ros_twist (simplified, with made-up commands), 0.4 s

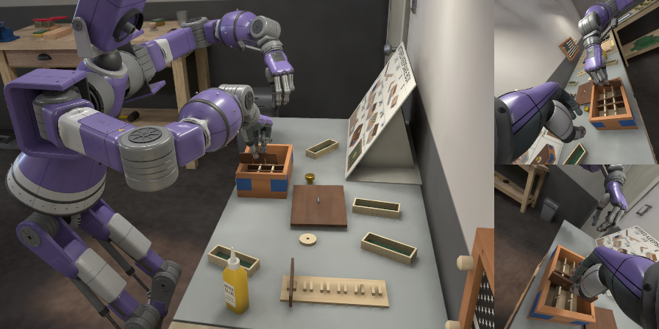R 449 39 969, 5 5 -100, 22 97 6, 0, tips 15 41 124, 24 55 126, 6 56 126, -10 43 56. L 478 237 1043, 8 -15 -99, -49 86 -17, 22, tips 15 -29 124, 24 -65 125, 6 -66 125, -10 -40 66. Base. Camera 688 -1031 1507, -22 86 -46, 98 21 -6

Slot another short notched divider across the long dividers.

right_twist: {linear: {x: 0.023, y: -0.005, z: 0.000}, angular: {x: -0.02, y: 0.06, z: -0.09}}
right_gripper: {position: 0.000}
right_thumb: {thumb_x: 0.000, thumb_y: 0.000, thumb_z: 0.000}
right_index: {index_x: 0.000, index_y: 0.000, index_z: 0.000}
right_middle: {middle_x: 0.000, middle_y: 0.000, middle_z: 0.000}
right_ring: {ring_x: 0.000, ring_y: 0.000, ring_z: 0.000}
left_twist: {linear: {x: 0.000, y: 0.000, z: 0.000}, angular: {x: 0.00, y: 0.00, z: 0.00}}
left_gripper: {position: 0.022}
left_thumb: {thumb_x: 0.000, thumb_y: 0.000, thumb_z: 0.000}
left_index: {index_x: 0.000, index_y: 0.000, index_z: 0.000}
left_middle: {middle_x: 0.000, middle_y: 0.000, middle_z: 0.000}
left_ring: {ring_x: 0.000, ring_y: 0.000, ring_z: 0.000}
cmd_vel: {linear: {x: 0.000, y: 0.000}, angular: {z: 0.000}}
